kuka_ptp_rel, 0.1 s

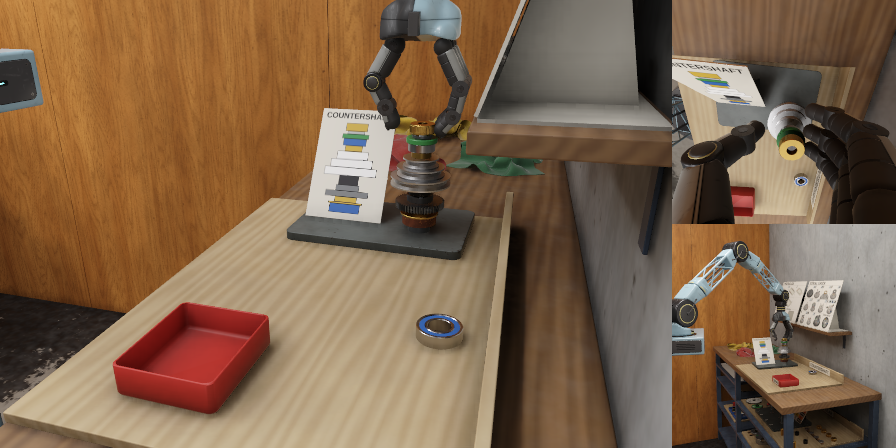R joints -40 46 -4 82 4 52 25, 674 481 197, 0 1 -100, 98 17 0, 52, tips 0 -38 175, 30 36 178, 0 37 178, -30 40 179. Torso joints 649. Camera 959 -362 373, -42 83 -37, 90 45 -2

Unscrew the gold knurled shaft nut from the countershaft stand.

PTP_REL {A1 -0.10, A2 1.25, A3 0.07, A4 -2.42, A5 -0.01, A6 1.19, A7 0.27}
GRIP(35.3)
SET_thumb({thumb_x 0.0, thumb_y 8.6, thumb_z -2.5})
SET_index({index_x 0.0, index_y -4.5, index_z -1.0})
SET_middle({middle_x 0.0, middle_y -4.3, middle_z -1.0})
SET_ring({ring_x 0.0, ring_y -4.8, ring_z -1.1})
